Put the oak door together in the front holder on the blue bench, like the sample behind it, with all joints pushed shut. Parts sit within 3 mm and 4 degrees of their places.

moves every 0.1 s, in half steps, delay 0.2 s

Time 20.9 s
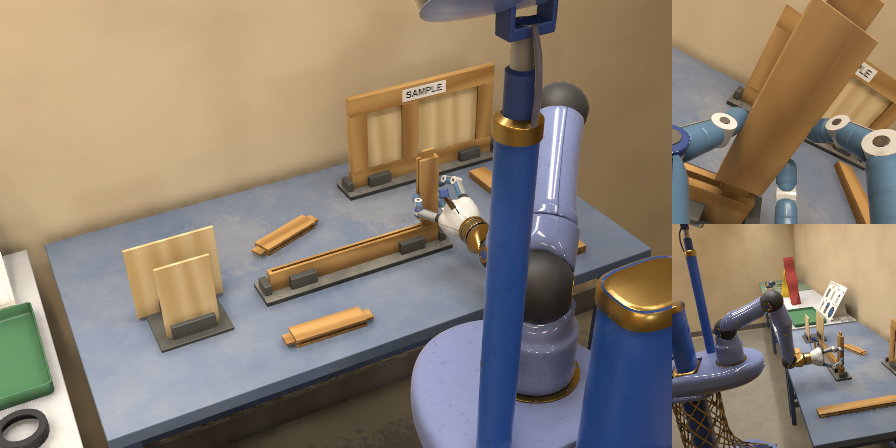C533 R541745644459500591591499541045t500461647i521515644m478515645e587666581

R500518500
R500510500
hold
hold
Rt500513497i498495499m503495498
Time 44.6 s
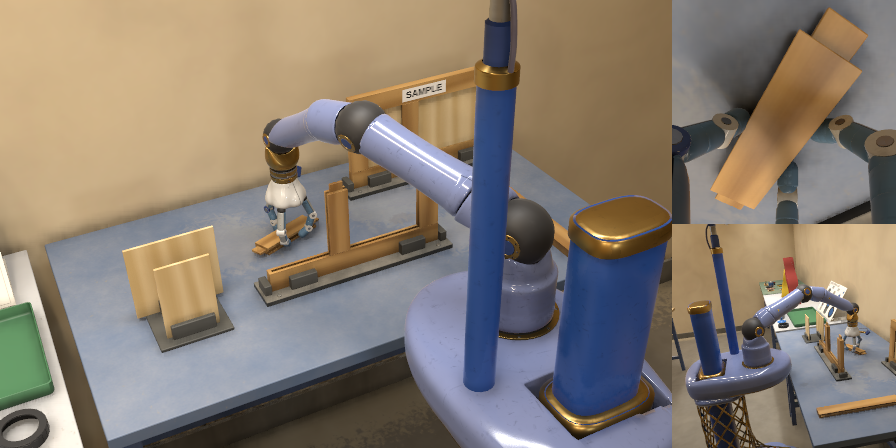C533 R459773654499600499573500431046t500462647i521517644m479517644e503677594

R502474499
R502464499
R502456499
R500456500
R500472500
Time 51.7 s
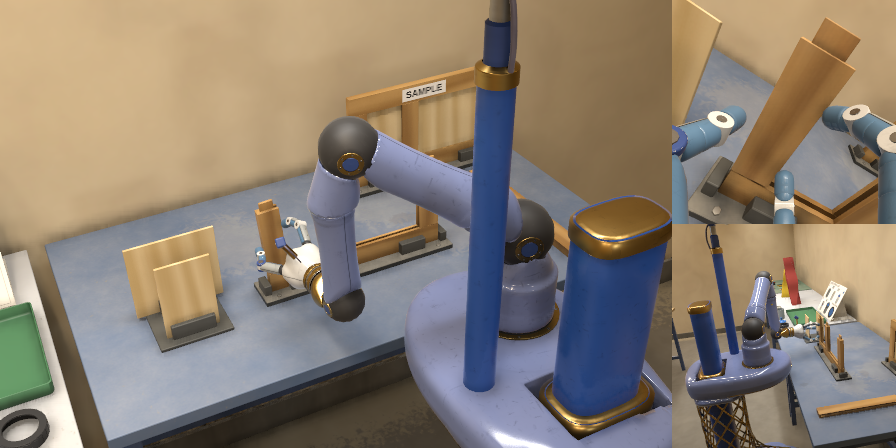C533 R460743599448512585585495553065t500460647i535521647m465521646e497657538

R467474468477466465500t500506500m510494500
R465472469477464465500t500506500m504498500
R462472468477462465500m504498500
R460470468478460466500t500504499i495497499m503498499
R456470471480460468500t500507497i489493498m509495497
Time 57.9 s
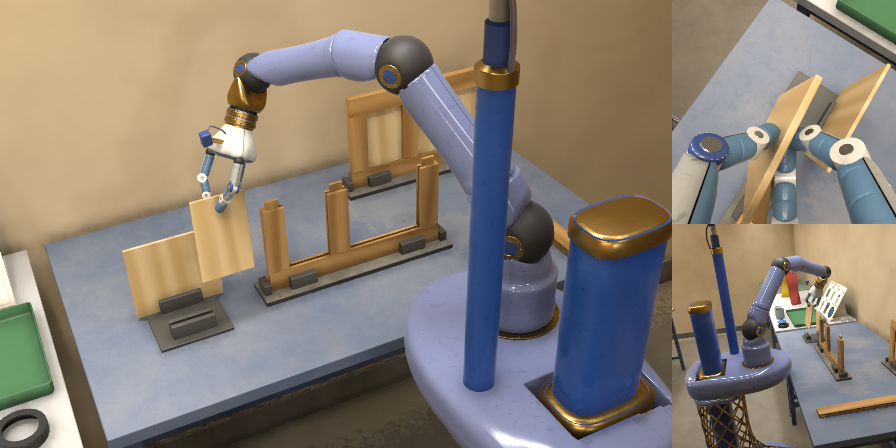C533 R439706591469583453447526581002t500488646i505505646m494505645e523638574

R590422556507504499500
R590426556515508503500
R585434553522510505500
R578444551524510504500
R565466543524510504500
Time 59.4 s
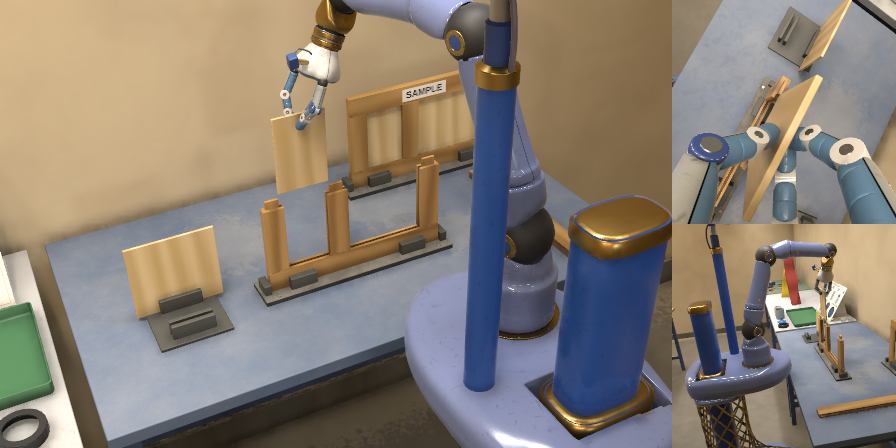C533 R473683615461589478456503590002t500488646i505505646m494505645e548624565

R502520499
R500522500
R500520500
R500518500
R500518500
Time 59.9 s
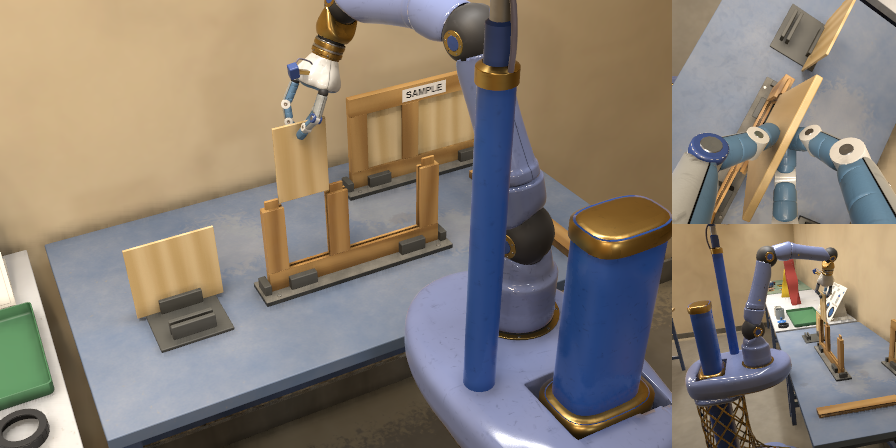C533 R473688615461589477456504590002t500488646i505505646m494505645e547625566

R500520500
R500514500
hold
hold
R502522499
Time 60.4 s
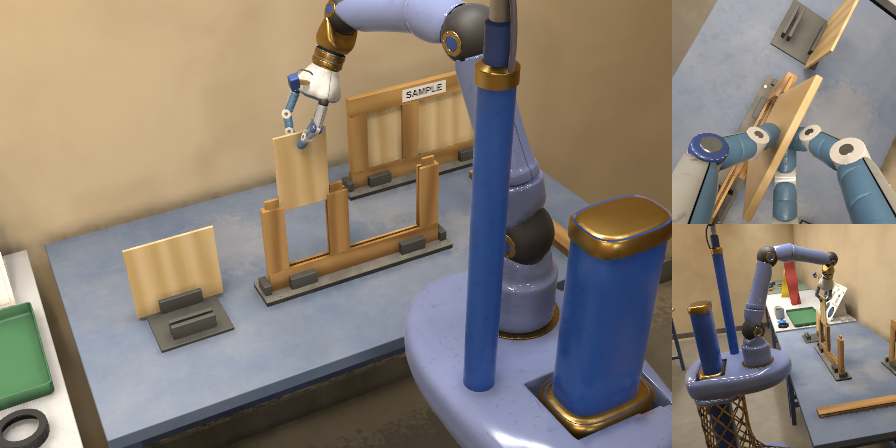C533 R472692615461589477456504590002t500488646i505505646m494505645e547625566

R502548499
R501572502
R501588502
R500598500
R500592500e474514518
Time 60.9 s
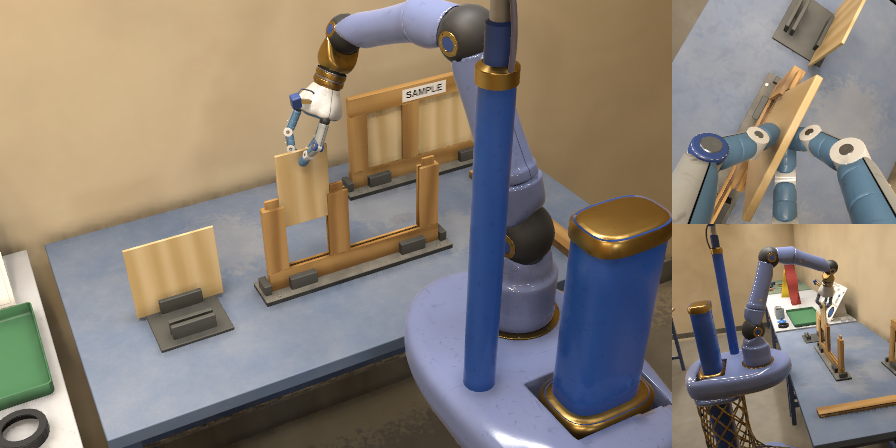C533 R473708615461589476456505590002t500488646i505505646m494505645e544626569

R503576500
R501554502
R500534500
R502522499
R500516500
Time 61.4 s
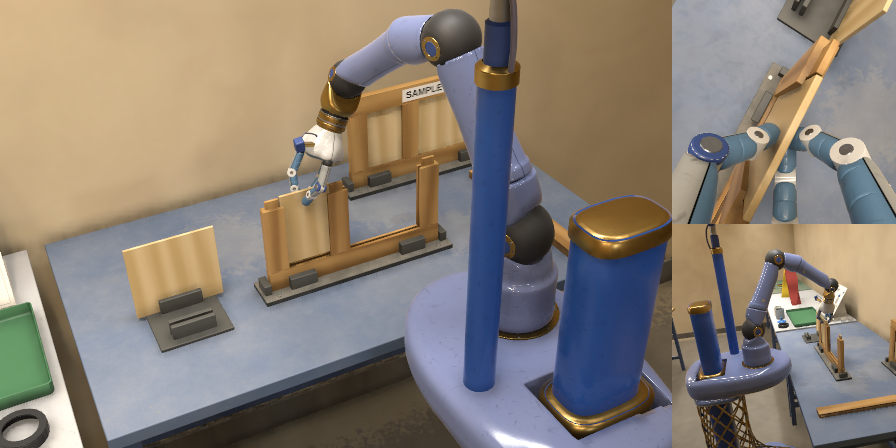C533 R472726615461589477456505590002t500488646i505505646m494505645e539630573

R500512500
hold
hold
R500504500
hold
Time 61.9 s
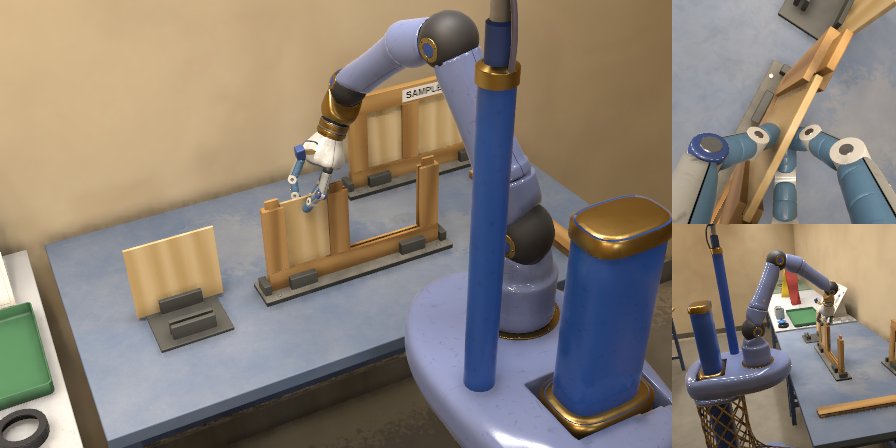C533 R472729615461589477456504590002t500488647i506505646m494505645e538630574

Rt500510495i489493493m510493493
Rt500503499i496497498m504498498
Rt500499500i501500500m499500500
Rt500499500i501501500m499501500
Rt500499500i501501500m498501500
Rt500498499i502501499
Rt500495499i506503500m494503500
Ri508503500m494503500
Rt500498500m494502501
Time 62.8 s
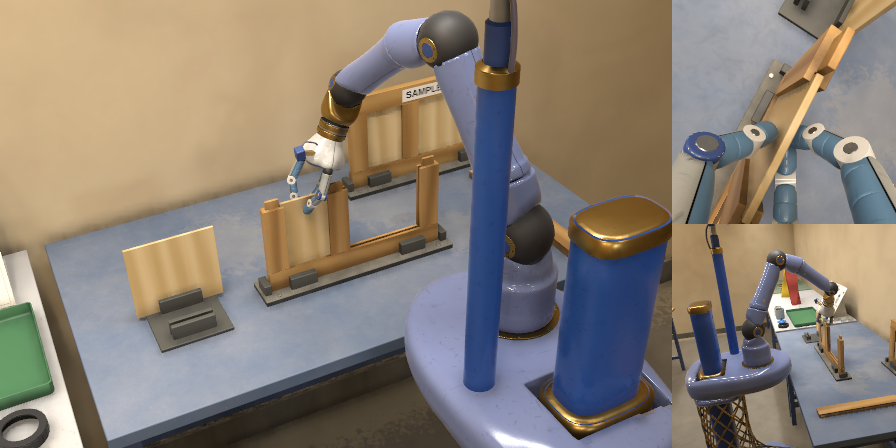C533 R472729615461589477456504590008t500484647i508506646m492506646e538630574

Rt500501500
hold
Rm499500500
Rm499500500
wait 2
R493468501t500495500i504502500m495503500
R480436500501500502500
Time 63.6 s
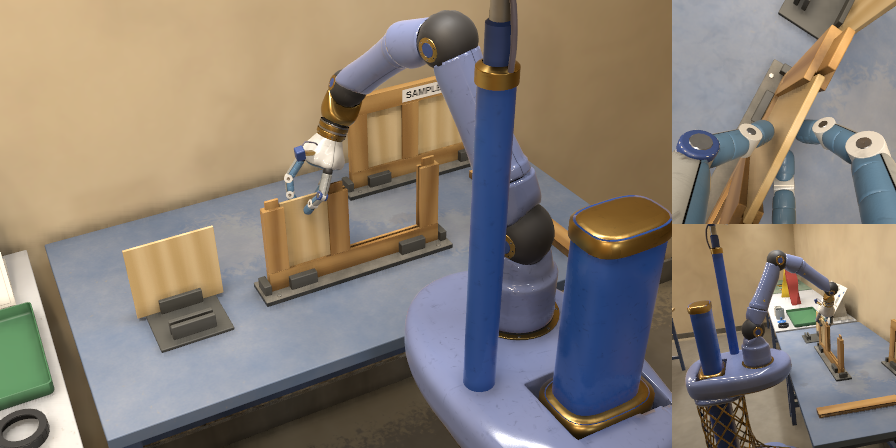C533 R472729615461589477456504590019t500482646i515509646m485509646e538630574

R450424501502500506500
R418430499502502506500
R393456490501502504500
R380484480501502504500
R375504471
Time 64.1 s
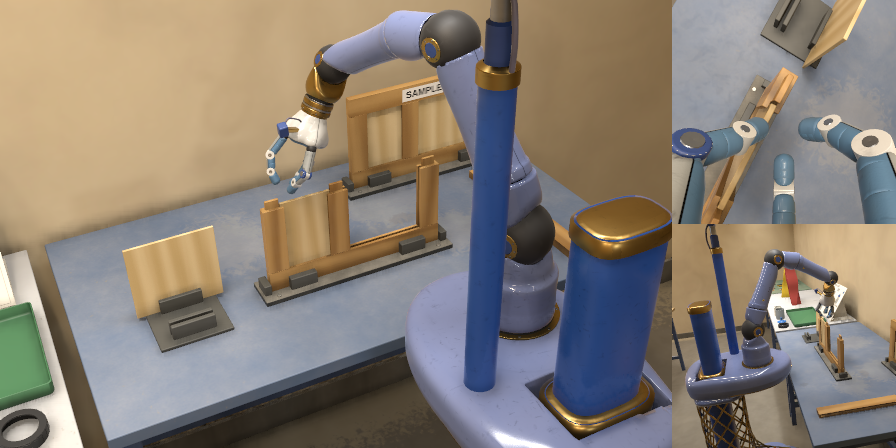C533 R462714615459588478457502590029t500477646i519511646m480511646e538629572

R377516467502500503500
R379524463
R382528460e424554494
R393530457
R408532458503500500500
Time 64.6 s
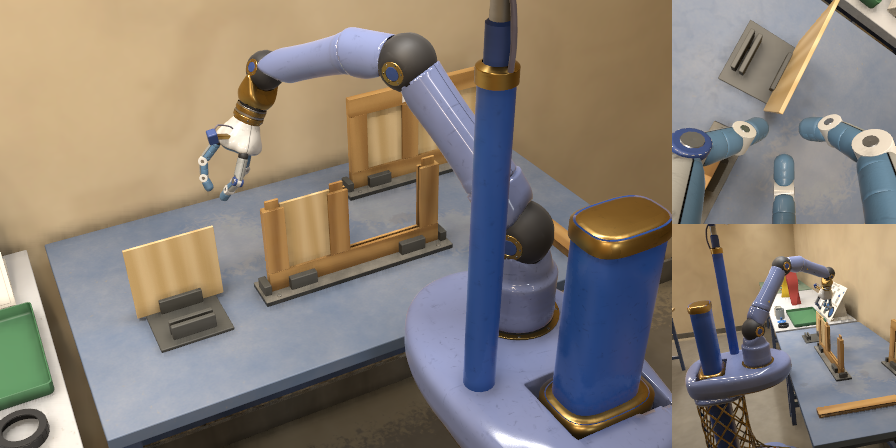C533 R426716606458588479457501590029t500477646i519511646m480512646e515643573

R430534466
R450532476
R473520488
R492506496500500500500
hold
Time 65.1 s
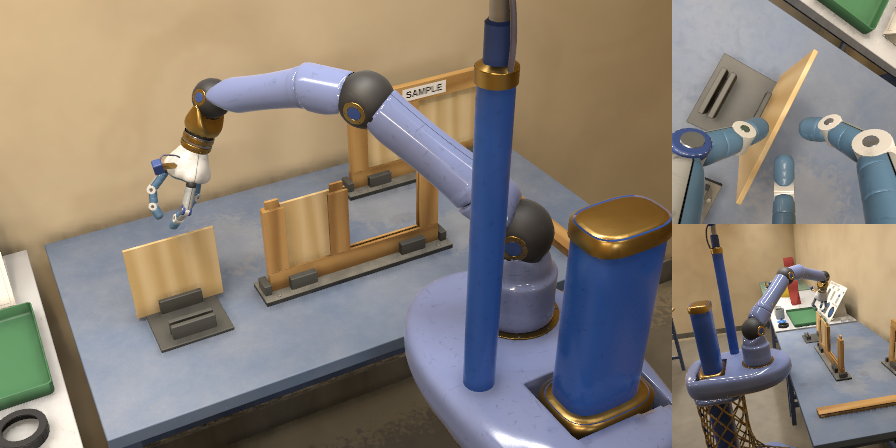C533 R407724596459589479457501590029t500477646i519511646m480512646e504655572

R500500500
R500504500
R500524503498502501500
R499546506497502500500
R498550504496500498500
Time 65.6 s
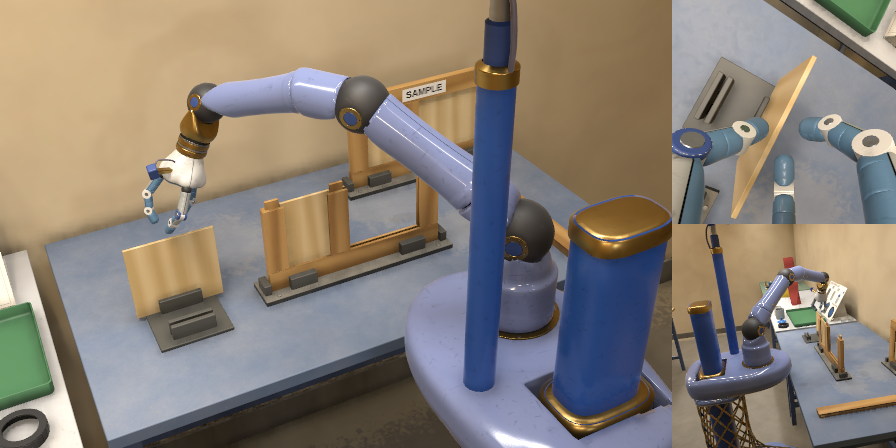C533 R406725596459589479457501590029t500477646i519511646m480512646e503656572

R498546501t500502500i498499500m502499500
R500534500i498499499m503499499
R503528500t500506498i492496497m508495497
R501514502t500500501i499500500m500499500
R500504500t500504498i495497498m505497498
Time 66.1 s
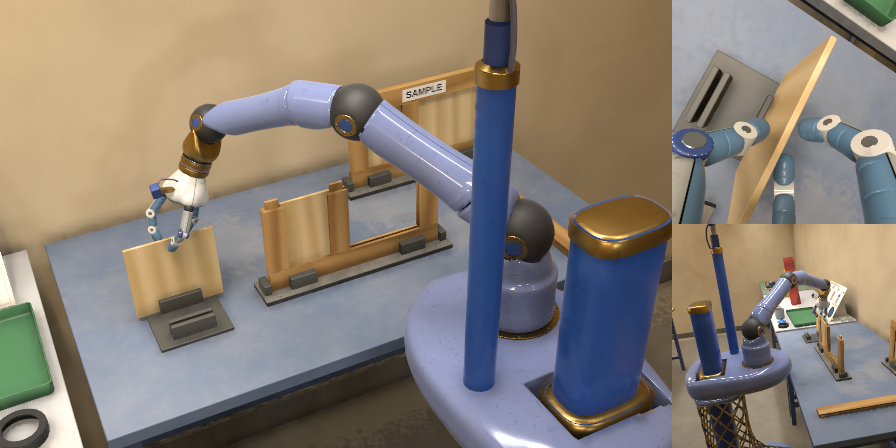C533 R406736597459589478457503590026t500479646i518511646m481511646e501660574

Rt500499501i503501502m498501502
Rt500502499i498499499m503499499
Rt500499502i502501502m499501502
Rt500503501i498499501m502499501
Rt500503501m502499501
Rt500505500i497498500m504498500
Rt500505500i496498500m504497500
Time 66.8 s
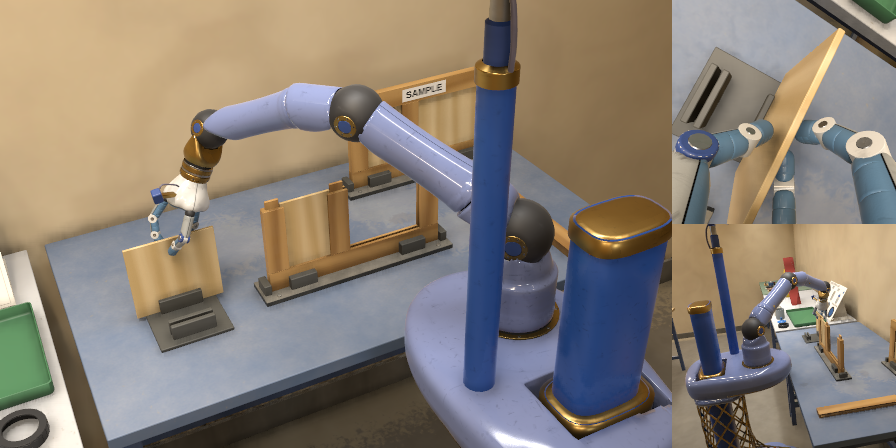C533 R406739597459589478457503590018t500483647i515509646m485509647e501660574

Rt500505500i496498500m504498500
Rt500501500i496498500m504497500
Ri496497500m499500500
Ri496497499
Rt500500499i495496499
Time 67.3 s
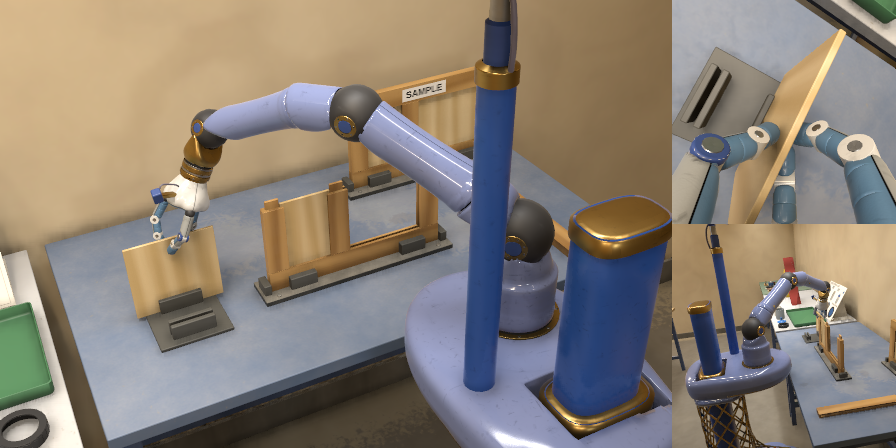C533 R406738597459589478457503590009t500487647i511507647m490507647e501660574

R500498500i495496500m499500500
R500496500i498498500
R500492500t500507497i495496496m507496496
R501486502t500513495i490493492m513493493
R503474500t500516492i487490489m516491490
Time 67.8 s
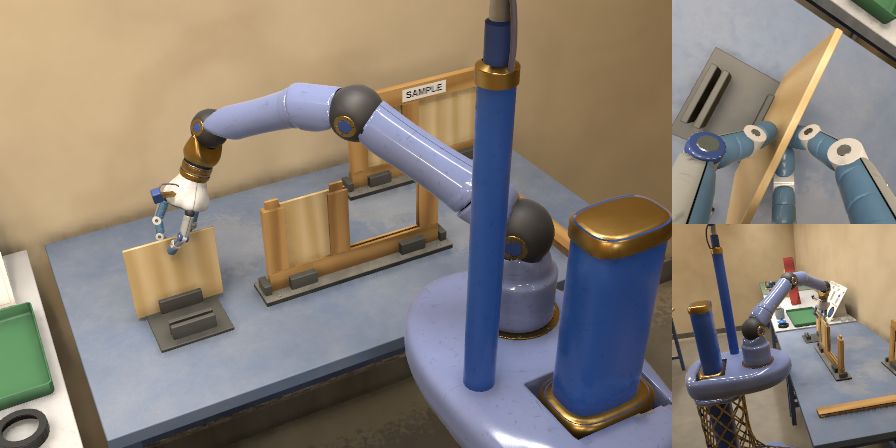C533 R406738597459589478458503590008t500485647i506505647m488507647e501660574

R502462499t500514493
R500452500i488489490
R500452500
R500468500
hold
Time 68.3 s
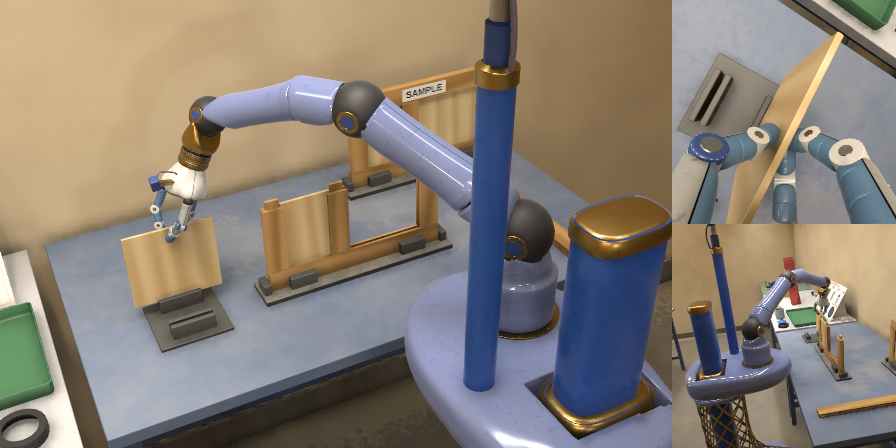C533 R406729597459589478458503590002t500488646i504505645m493505645e502657574

Ri487490490
hold
R505496503
R528486516507504502500
R555474531515508506500
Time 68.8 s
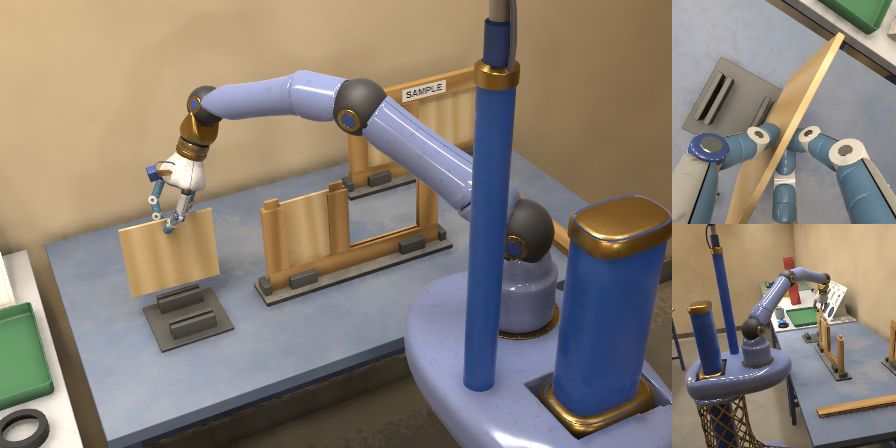C533 R406726597459589478457503590002t500488646i504505645m493505645e502657573

R582460542521510507500
R596452551521510507500
R602450555519510505500
R603448554517508505500
R608446553512506503500
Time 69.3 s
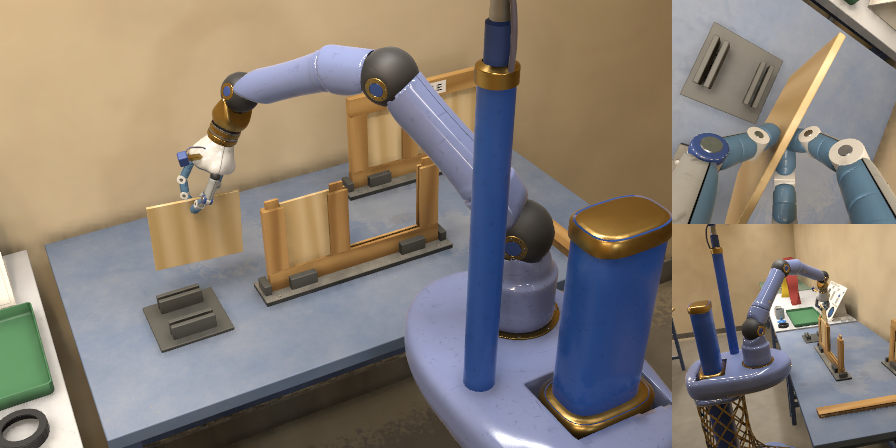C533 R424718608452588495465487593002t500488646i504505645m493505645e521637568

R606448551510504500500
R605448549506504498500
R606446547502502499500
R609446544499498498500
R611446540495496497500
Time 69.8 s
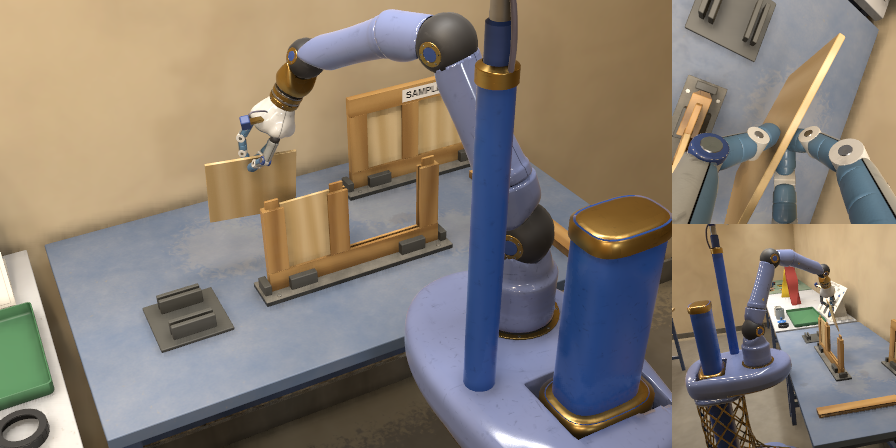C533 R450705621450586506470477593002t500488646i504505645m493505645e539627565

R612448536491494495500
R613450530488494494500
R617452522484492492500
R616456515480488490500
R610462510478488492500
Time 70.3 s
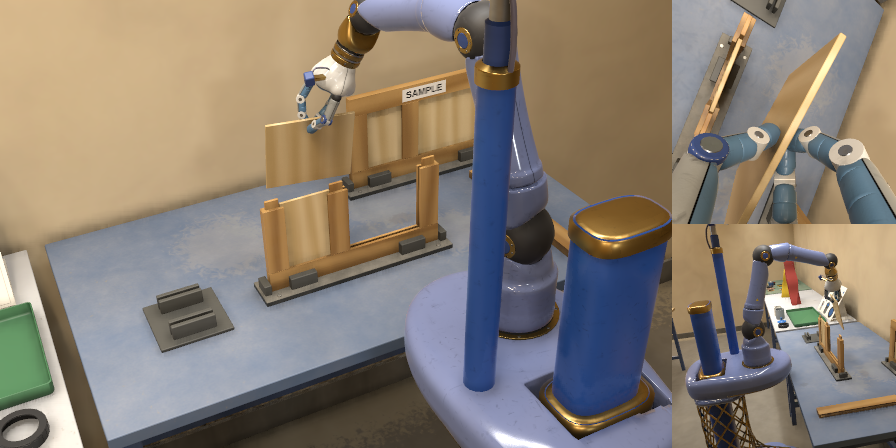C533 R480691632451587500467482593002t500488646i504505645m493505645e552623563

R596468506478488492500e497508522
R580478501481490492500
R560488501484492492500
R536492500491494495500
hold
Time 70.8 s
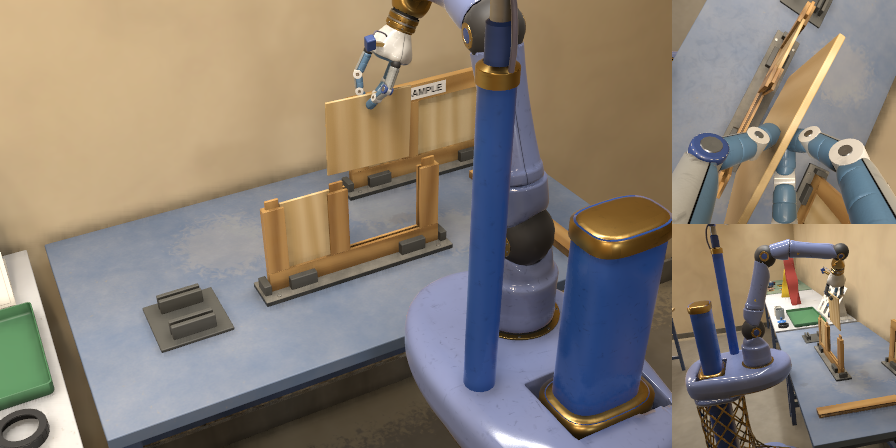C533 R508682634458588480457500590002t500488646i504505645m493505645e555624567

hold
hold
R501506502
R500514500499498498500
R500516500
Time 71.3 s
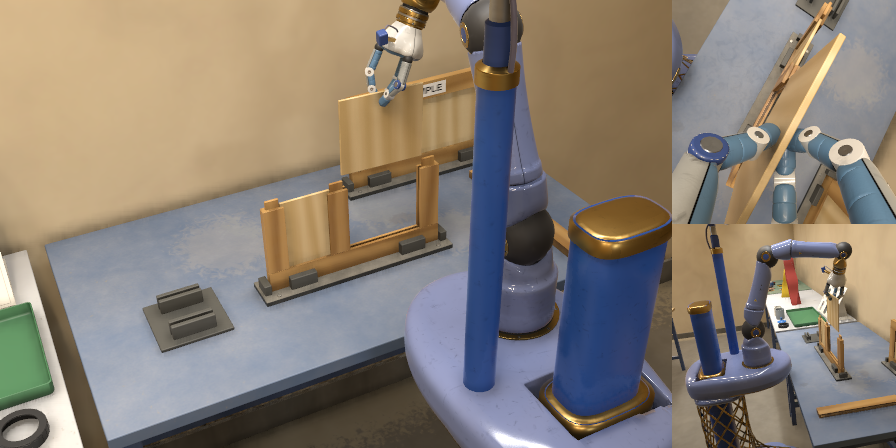C533 R512681634460589476455504589002t500488646i504505645m493505645e555624569

R500516500
R500518500
R500520500
R500520500
R500518500
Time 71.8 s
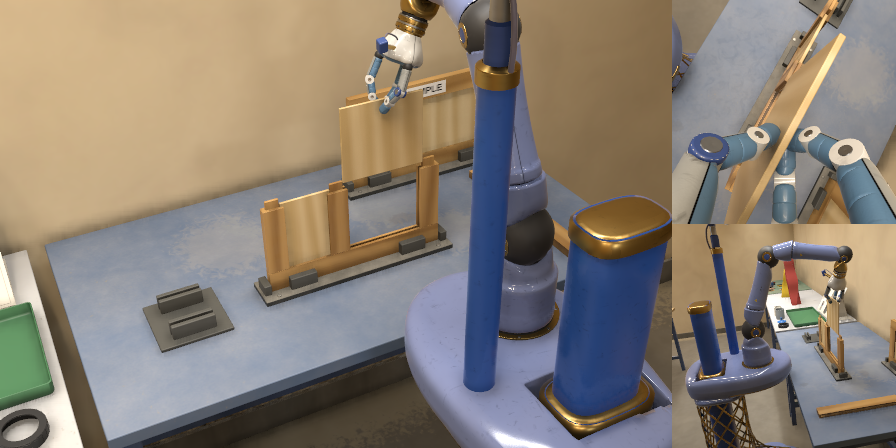C533 R512686634461589475454505589002t500488646i504505645m493505645e554625570

R500518500
R500520500
R500512500
hold
hold
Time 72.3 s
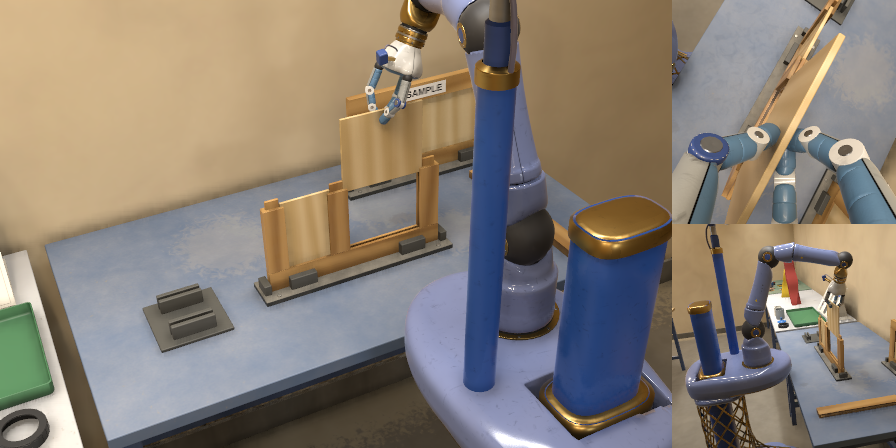C533 R512691634461589475454505589002t500488646i504505645m493505645e554625571

R500522500
R500548500502500499500
R500572500
R500590500
R501596502
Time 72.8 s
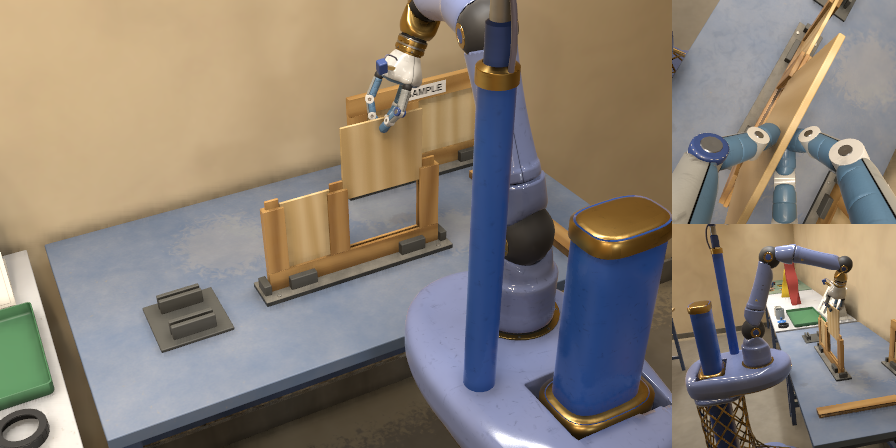C533 R512697634461589475454505589002t500488646i504505645m493505645e553625571

R501594502
R502576499
R502554499
R502534499
R500522500
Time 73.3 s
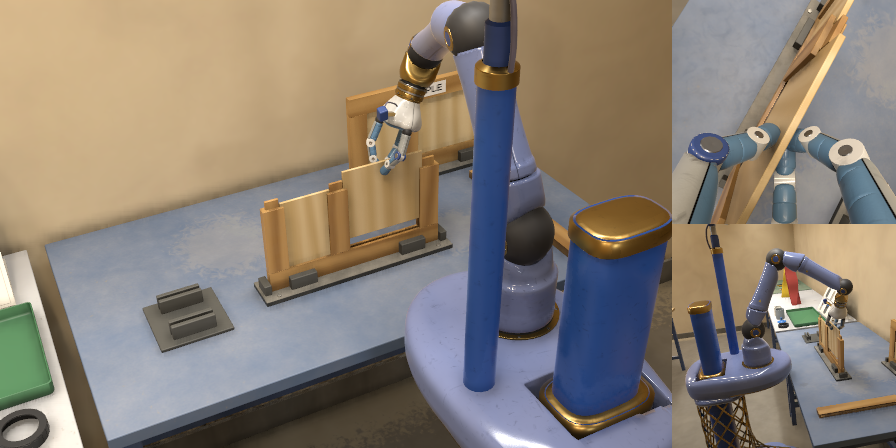C533 R512723634461589475454505589002t500488646i504505645m493505645e549629579

R500516500
R500512500
hold
hold
R500504500
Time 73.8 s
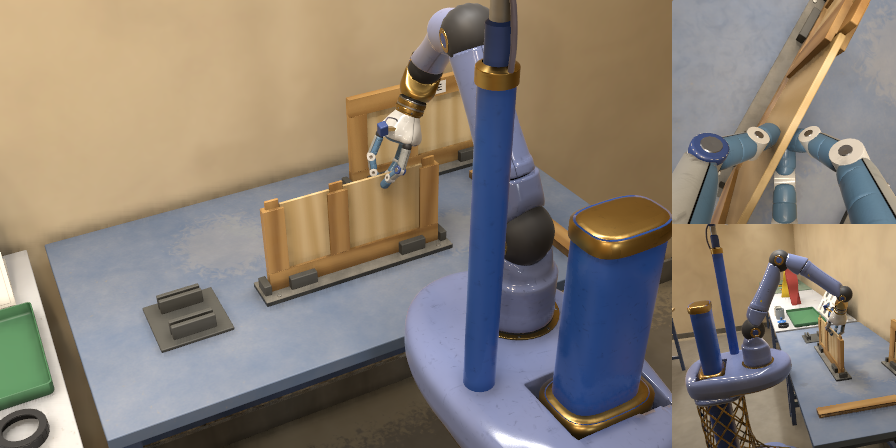C533 R512728634461589476455505589002t500488646i504505645m493505644e548630581

hold
Rt500510495i490492493m510494494
Rt500503498i497497498m503498498
Rt500499500i501500500m499500500
Rt500499500i501501500m499501500
Rt500499500i501501500m498501500
Rt500498500i502501500
Rt500496500i506503500m496502500
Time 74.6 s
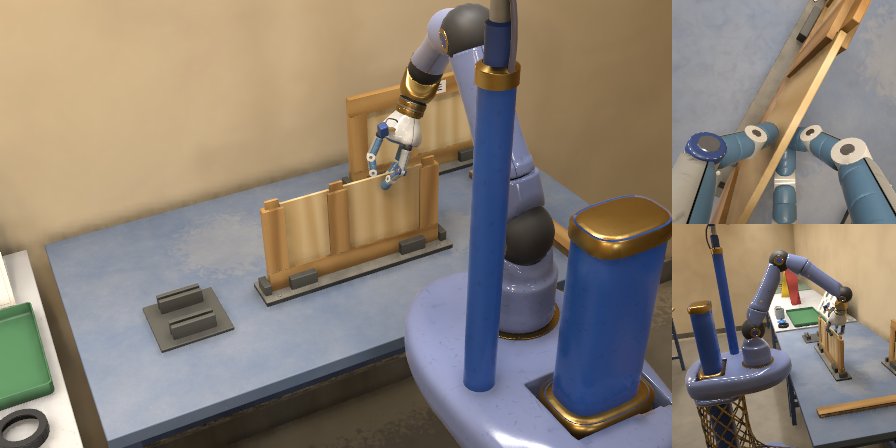C533 R512728634462589476455505589006t500486647i506506646m491506645e548630581

Rt500496500i509503500m496502501
Rt500498500m495502502
Ri505501501
hold
hold
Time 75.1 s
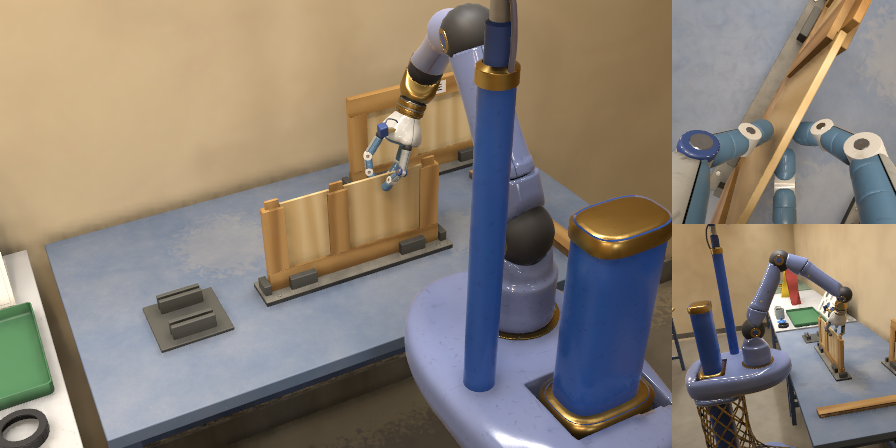C533 R512728634462589476455505589019t500482647i515509646m486509646e548630581

R509468505503498498500t500495500i505503500m494503500
R526440513512496493500t500489500i510505500m490506500
R553438525527492486500t500485500i514508500m486508500
R575454537540484479500t500483500i516509500m484509500
R590466549545478473500t500483500i516509500m483509500
R599476557543474471500t500487500i512507500m487507500
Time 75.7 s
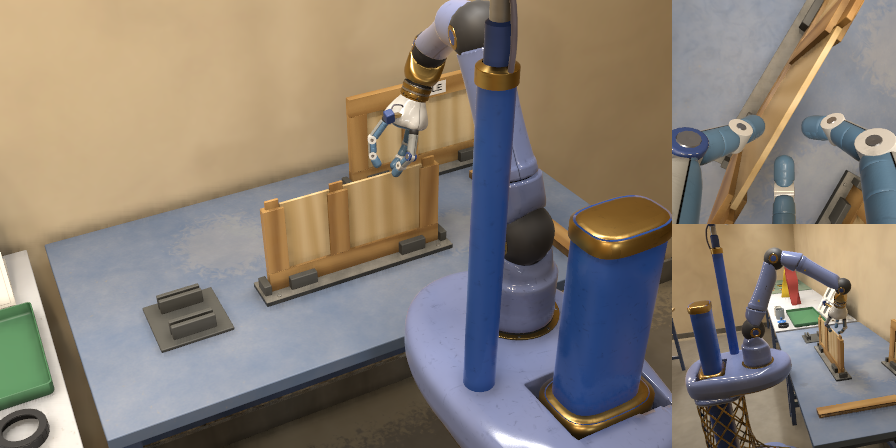C533 R518719637467593484452498588039t500471647i524514647m477514647e552626574

R600494566538468470500
R597514574532464470500e495506517
R586540583526460472500e482516542
R576562583522456473500
R575576576515452473500
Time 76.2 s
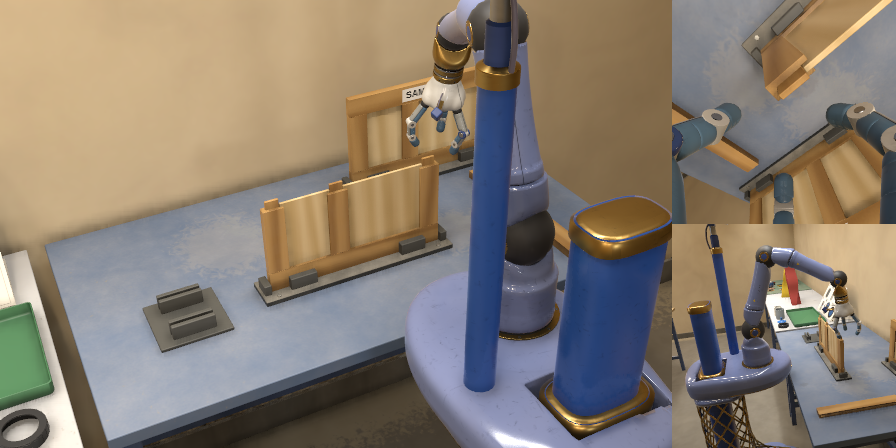C533 R545715655490598515428483567076t500453647i540523647m460523647e556624570

R575582566509450475500
R573584554501448479500
R574582546498446481500
R574578539495444484500
R570572531490446487500
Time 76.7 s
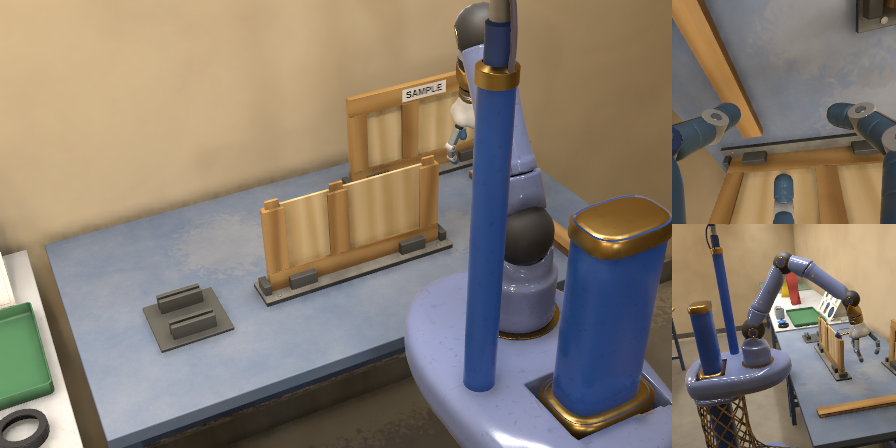C533 R567737676503597523402498521077t500453647i540523647m459523647e557636594

R565568528487446490500
R558564525487446493500
R549558520488454497500
R538550516490464497500
R519530508494480499500
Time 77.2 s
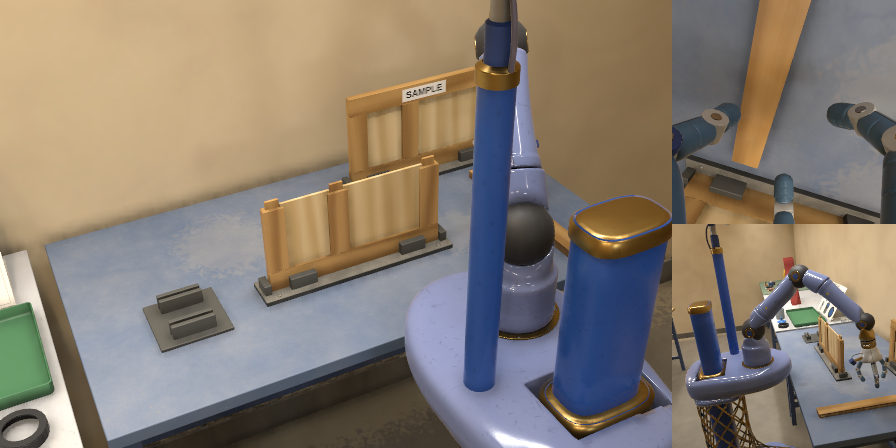C533 R584756684502599514405506470077t500453647i540523647m459523647e570650610

R504510502
hold
R500500500502500499500
hold
hold
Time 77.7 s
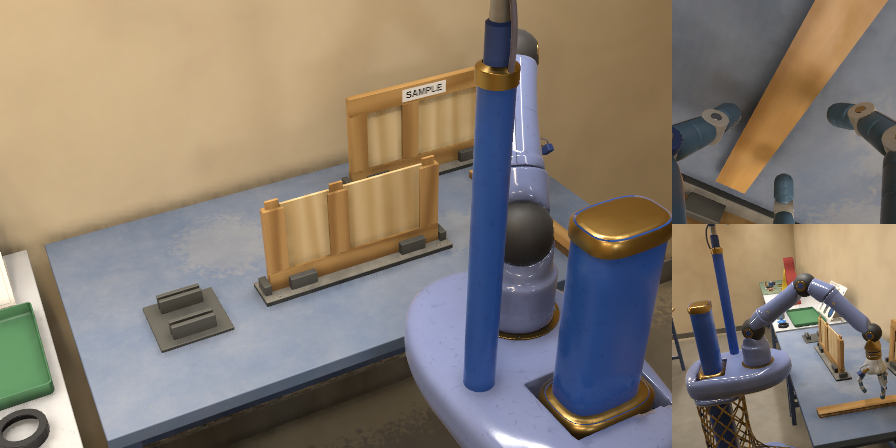C533 R588761685501599510409505458077t500453647i540523647m459523647e572654613

R507510487494500502500
R512524473490500503500
R513530472487500503500
R510532477487500503500
R507532487e501520514
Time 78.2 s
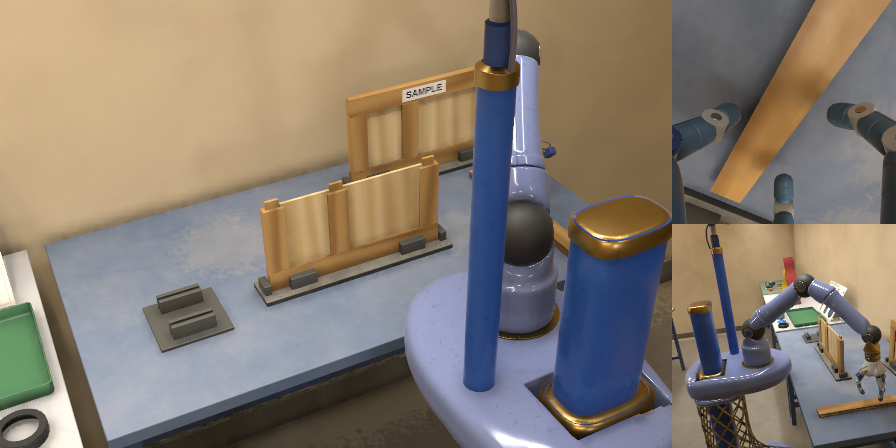C533 R589765682500600506409502458077t500453647i540523647m459523647e574655614

R505528491497500500500t500503500i498499500m503499500
R501524494t500505499i495497499m506497499
R502520499500500500500t500502500i498499500m502499500
R502510499
hold
